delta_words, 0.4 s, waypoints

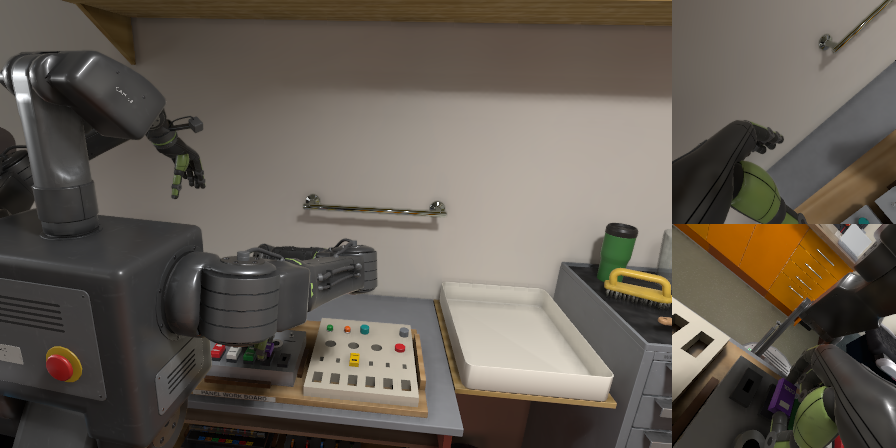R -148 600 839, 1 100 0, -11 0 -99, 21, tips 16 22 106, 17 71 108, 6 45 62, -10 42 56, -22 42 51. L -366 254 1027, 0 100 0, -22 0 -98, 96, tips 15 12 123, 21 -106 124, 4 -106 125, -13 -107 122, -28 -104 102. Base. Camera 681, 1 31 95, 100 -3 0

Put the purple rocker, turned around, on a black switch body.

R down 12 tipnear 1 tipright 1 close 15t500506498i501493497m500500500r500500501l500500500 B500500500
